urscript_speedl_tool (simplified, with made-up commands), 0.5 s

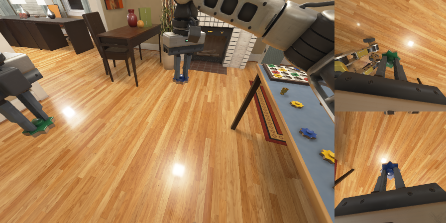R 47 196 404, 0 100 0, -93 0 -37, 20. L -284 197 190, 0 100 0, 16 0 99, 20. Base. Camera 444, 0 67 74, 100 0 0

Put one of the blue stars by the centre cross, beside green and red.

right: speedl(in_tool([0.001, -0.001, 0.000, 0.00, 0.00, 0.00]), a=5)
right: rq_move(254)
left: speedl(in_tool([0.000, 0.000, 0.000, 0.00, 0.00, 0.00]), a=5)
left: rq_move(254)
set_base([0.135, -0.007, -0.185])
